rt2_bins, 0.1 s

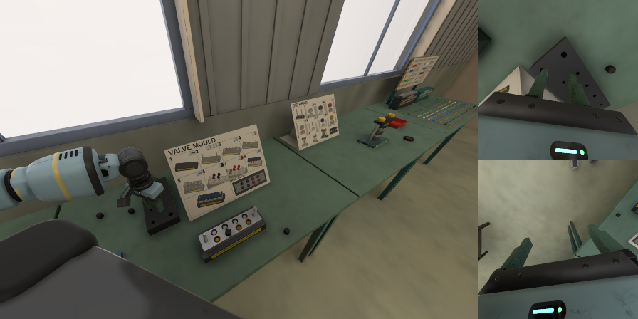R 344 -392 402, 0 0 -100, 0 100 0, 110. L 368 445 99, 0 0 -100, 1 100 0, 40. Base. Head 20 38. Camera 138 30 599, 74 27 -61, 34 -94 0

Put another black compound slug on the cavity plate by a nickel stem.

0 128 128 128 128 128 128 0 126 146 126 127 128 140 161 128 128 128 128 128
